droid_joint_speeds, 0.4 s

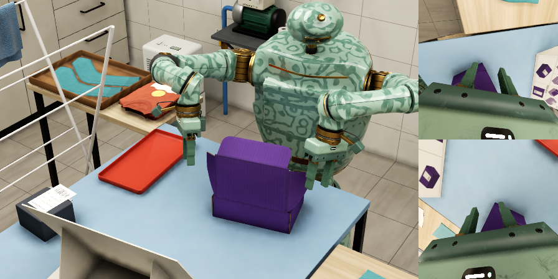R joints 120 34 -87 79 -121 111 63, 619 -190 192, 26 9 -96, -77 -58 -26, 46. L joints 132 32 -106 84 -103 97 78, 602 167 193, 27 -8 -96, 81 -52 27, 46. Torso joints 246. Base. Camera 1925 470 1186, -77 -35 -54, -40 92 -2

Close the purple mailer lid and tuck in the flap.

[0.00, -0.17, 0.02, 0.02, -0.02, 0.02, 0.17, 0.58, -0.03, -0.17, 0.05, -0.04, -0.02, -0.03, 0.16, 0.58, 0.000, 0.000, 0.000, 0.000]
